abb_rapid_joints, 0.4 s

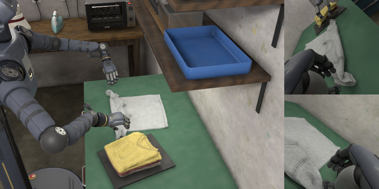R joints 60 56 -99 116 -5 -39 95, 510 -147 875, 26 25 -93, 91 24 32, 27, tips 15 26 124, 21 68 125, 4 69 125, -12 69 122, -28 72 109. L joints 36 54 -43 80 108 -69 -78, 509 286 874, 3 -17 -99, -14 97 -17, 26, tips 15 -27 124, 21 -68 125, 4 -68 125, -13 -69 122, -28 -72 109. Torso joints 748. Base. Camera 387 -1309 1856, 17 81 -56, 98 -22 -2
T_ROB_R: MoveAbsJ [60.1,56.4,-99.1,115.6,-5.0,-39.0,95.3], vmax, fine, tool0;
T_ROB_R: g_MoveTo 27.1;
T_ROB_R: Set_thumb [15.2,26.3,123.7];
T_ROB_R: Set_index [20.7,68.1,125.0];
T_ROB_R: Set_middle [3.9,68.7,125.2];
T_ROB_R: Set_ring [-12.4,69.2,121.7];
T_ROB_R: Set_little [-27.7,71.9,109.2];
T_ROB_L: MoveAbsJ [35.8,54.1,-43.3,80.0,108.0,-68.7,-78.3], vmax, fine, tool0;
T_ROB_L: g_MoveTo 25.8;
T_ROB_L: Set_thumb [15.3,-27.4,124.0];
T_ROB_L: Set_index [20.9,-68.4,125.1];
T_ROB_L: Set_middle [4.0,-68.0,125.2];
T_ROB_L: Set_ring [-12.6,-69.2,121.7];
T_ROB_L: Set_little [-27.8,-71.9,108.9];
Set_torso [748.0];
Set_base [0.0,0.0,0.0];

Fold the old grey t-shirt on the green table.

T_ROB_R: MoveAbsJ [63.9,53.8,-99.7,116.9,2.7,-43.2,91.9], vmax, fine, tool0;
T_ROB_R: g_MoveTo 29.7;
T_ROB_R: Set_thumb [15.0,23.9,123.9];
T_ROB_R: Set_index [20.7,69.5,125.2];
T_ROB_R: Set_middle [3.9,68.6,125.2];
T_ROB_R: Set_little [-27.6,71.7,109.2];
T_ROB_L: MoveAbsJ [32.3,57.9,-42.5,90.1,103.4,-55.8,-61.0], vmax, fine, tool0;
T_ROB_L: g_MoveTo 29.6;
T_ROB_L: Set_thumb [15.3,-24.7,124.7];
T_ROB_L: Set_index [20.9,-69.6,125.1];
T_ROB_L: Set_middle [4.0,-68.9,125.2];
T_ROB_L: Set_ring [-12.7,-69.2,121.8];
T_ROB_L: Set_little [-27.8,-71.8,108.9];
